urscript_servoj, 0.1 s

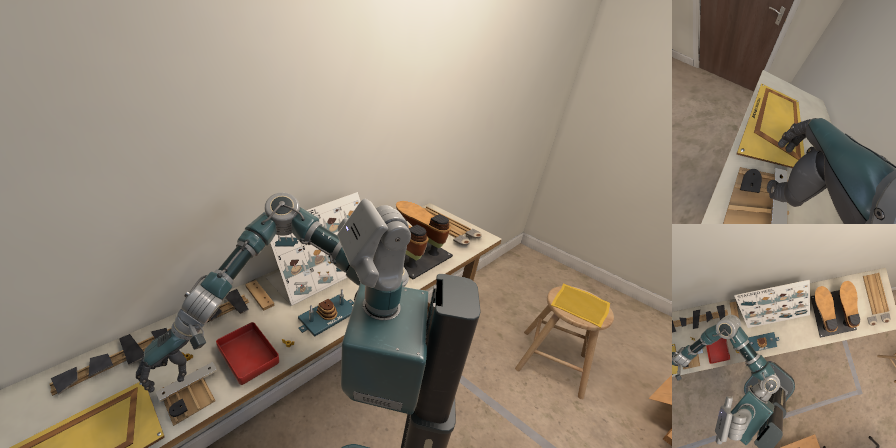R joints 110 18 -116 99 73 -34 61, 555 132 117, 0 16 -99, 80 60 10, 51, tips 15 13 124, 24 79 125, 7 80 126, -10 40 66, -21 39 59. Torso joints 624. Base. Camera 13 574 937, 20 -82 -53, -97 -25 1
servoj([1.9198, 0.3165, -2.0236, 1.7215, 1.2685, -0.5932, 1.0628])
rq_move(119)
set_thumb([0.015, 0.013, 0.124])
set_index([0.024, 0.079, 0.125])
set_middle([0.007, 0.080, 0.126])
set_ring([-0.010, 0.040, 0.066])
set_little([-0.021, 0.039, 0.059])
set_torso([0.624])
set_base([0.000, 0.000, 0.0000])

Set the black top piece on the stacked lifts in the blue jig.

servoj([1.8780, 0.2448, -2.0768, 1.6387, 1.4202, -0.5638, 0.7116])
set_middle([0.007, 0.079, 0.126])
